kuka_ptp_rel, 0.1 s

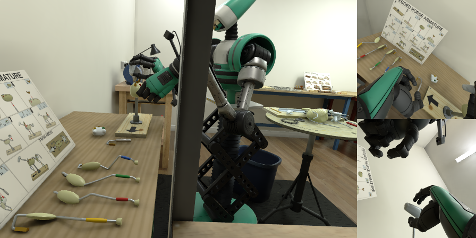R joints 64 -1 -88 90 -60 -86 49, 524 152 1136, 94 -35 0, 20 55 81, 41, tips 15 19 124, 23 75 126, 7 75 126, -10 40 66, -22 39 59. L joints 23 22 21 118 51 -101 61, 494 284 1063, 16 -81 -57, -82 -43 38, 7, tips 17 -31 106, 18 -63 108, 7 -44 74, -10 -40 66, -21 -39 59. Torso joints 290. Base. Camera 632 1069 1190, -31 -92 -26, -95 30 7

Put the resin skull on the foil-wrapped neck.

R: PTP_REL {A1 -0.11, A2 -0.09, A3 -0.07, A4 0.24, A5 -0.10, A6 -0.22, A7 -0.24}
R: GRIP(41.4)
